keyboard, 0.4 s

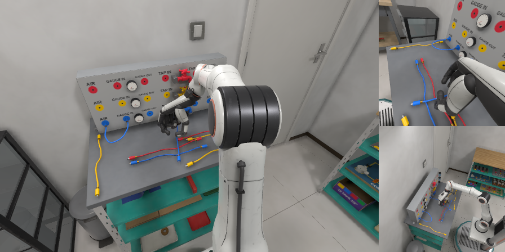R -72 523 584, -2 93 -37, -89 15 43, 11, tips 24 43 155, 24 90 157, 9 62 105, -14 57 93, -30 55 85. Base. Head -23 38. Camera 586, 0 62 78, 100 0 0

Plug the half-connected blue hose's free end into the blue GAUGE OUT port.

> d18 f18 s28 k5 q15 j9 x1
